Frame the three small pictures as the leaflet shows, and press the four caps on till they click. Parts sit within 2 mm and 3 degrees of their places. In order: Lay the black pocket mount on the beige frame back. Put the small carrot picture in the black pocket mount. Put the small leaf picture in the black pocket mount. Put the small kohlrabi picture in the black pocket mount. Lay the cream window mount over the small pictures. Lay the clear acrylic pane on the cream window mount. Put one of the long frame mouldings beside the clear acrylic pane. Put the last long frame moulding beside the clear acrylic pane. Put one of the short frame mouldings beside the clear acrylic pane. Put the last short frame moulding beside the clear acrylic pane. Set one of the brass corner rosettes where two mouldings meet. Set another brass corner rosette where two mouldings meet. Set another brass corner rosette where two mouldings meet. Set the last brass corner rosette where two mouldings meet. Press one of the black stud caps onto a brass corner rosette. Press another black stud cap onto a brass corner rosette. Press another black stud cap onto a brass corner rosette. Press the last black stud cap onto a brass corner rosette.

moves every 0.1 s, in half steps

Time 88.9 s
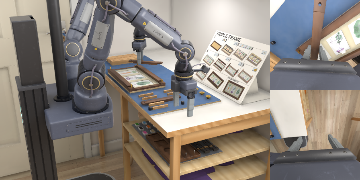C523 R547644537500600500540500408092e484538541 L504651723501600500473500404027e444546700

L421500520499450502500
L422500518500448500500
L421500520500448500500
L421500520500450500500
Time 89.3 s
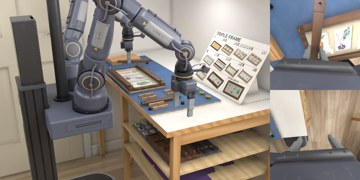C523 R547644537500600500540500408092e484538541 L487652727500600500512500401027e435542698

L425504520500454500500
L433510516500462500500
L460520510500478500500
L484526502499492502500
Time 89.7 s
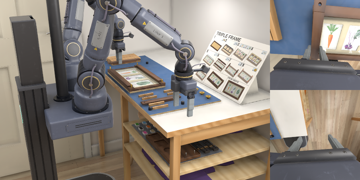C523 R547644537500600500540500408092e484538541 L474654730501600500539500408027e429541697

L496518500499498502500
L497506501
hold
hold
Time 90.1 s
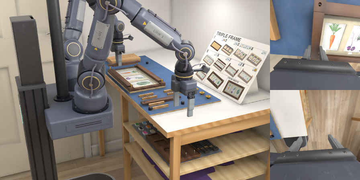C523 R547644537500600500540500408092e484538541 L473657731500600500540500408027e431541698

hold
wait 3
L500504500
L500510500
L498512499
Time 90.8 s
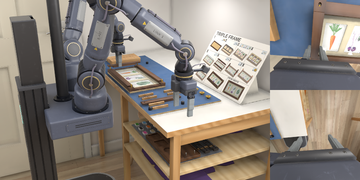C523 R547644537500600500540500408092e484538541 L474658731500600500540500408027e432542698

L497514501
L497520501
L497522501
hold
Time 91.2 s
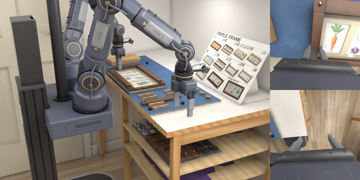C523 R547644537500600500540500408092e484538541 L474663731500600499540500408027e434543700

L497504501
L497500501503500499500
hold
L497498501500500500500
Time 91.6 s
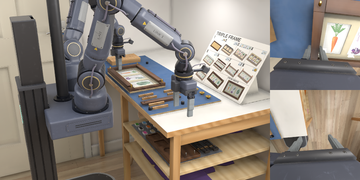C523 R547644537500600500540500408092e484538541 L474663731500600500540500408027e435543700

hold
hold
L497498501500500500512
hold
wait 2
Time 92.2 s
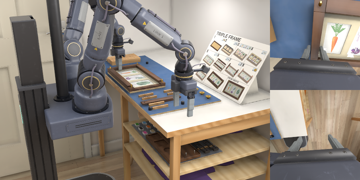C523 R547644537500600500540500408092e484538541 L473663731500600500540500408038e434544700

hold
hold
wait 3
R496492516500500500460 L498476499
R494488536500500500460 L495448502
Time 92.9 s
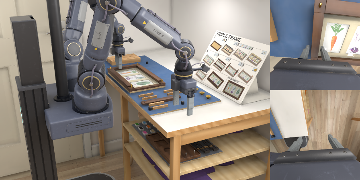C523 R547643538500600500540500408092e484538541 L473661731500600500540500408039e433543699

R492494564500500500460 L480428512
R490502589 L464422524
R490508601500500500460 L443440540
R489510603500500500471 L432464546
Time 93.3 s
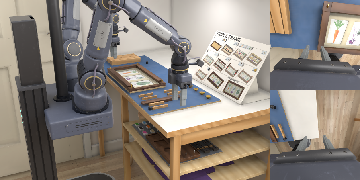C523 R545644558500600500540500408052e484537543 L464646737500600500540500408039e422538694

R491510604 L441480541
R491510604 L459488527
R490512601 L480494513
R488510601
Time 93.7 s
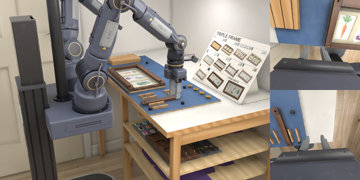C523 R543646581500600499539499408039e490538549 L457643743500600500540500408039e418538693

R490510601
R490510601
R489510603
R490510601
